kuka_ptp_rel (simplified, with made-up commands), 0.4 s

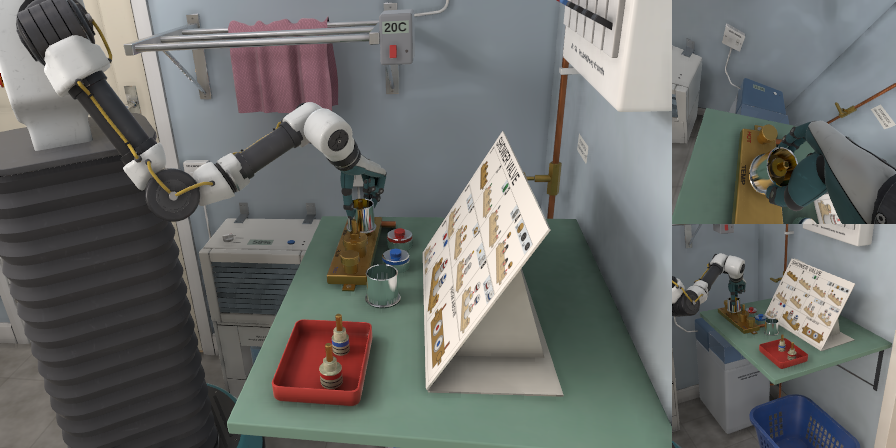R joints 17 17 96 32 -78 -22, 520 -285 87, 0 0 -100, 91 42 0, 52, tips 15 11 124, 24 78 125, 6 78 125, -10 42 56, -22 42 51. Torso joints 448. Base. Camera 10 -1321 592, 36 83 -43, 90 -42 -7

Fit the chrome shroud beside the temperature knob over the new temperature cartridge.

PTP_REL {A1 -0.42, A2 -0.36, A3 -1.73, A4 -0.12, A5 1.86, A6 -1.06}
GRIP(36.7)
